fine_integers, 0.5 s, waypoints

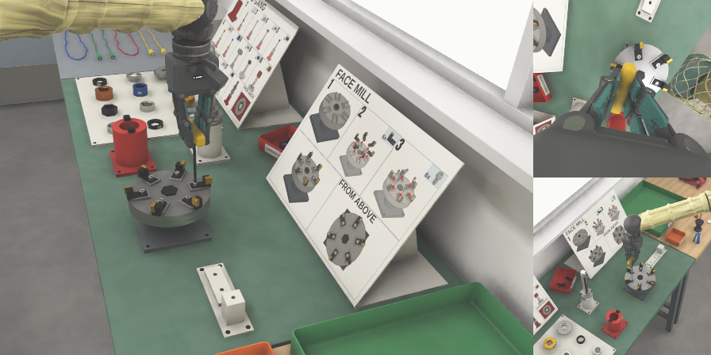R 827 -32 207, 1 0 -100, -100 -5 -1, 17. Camera 570 -915 700, 35 76 -54, 92 -39 5
82746,-3187,20677,-22735,21635,-142,1664

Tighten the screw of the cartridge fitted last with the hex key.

82859,-3247,20648,-23091,21188,-6,42
